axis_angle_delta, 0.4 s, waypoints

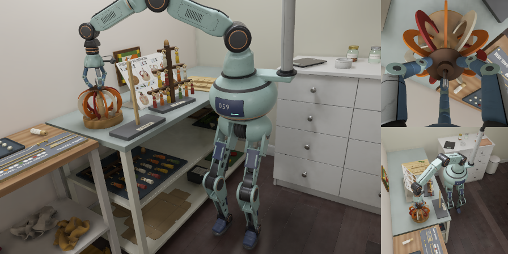R 329 -579 955, 3 -6 -100, 99 13 2, 48, tips 0 -33 146, 28 17 146, -26 15 147. Base. Camera 1178 566 1283, -75 -53 -40, -55 83 -7

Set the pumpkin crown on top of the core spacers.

position: -0.7 0.1 3.0; gripper: 1.9; thumb: 0.0 1.0 -0.2; index: -1.3 -0.8 -0.4; middle: 1.1 -0.7 -0.5
base: 0.0 0.0 0.0
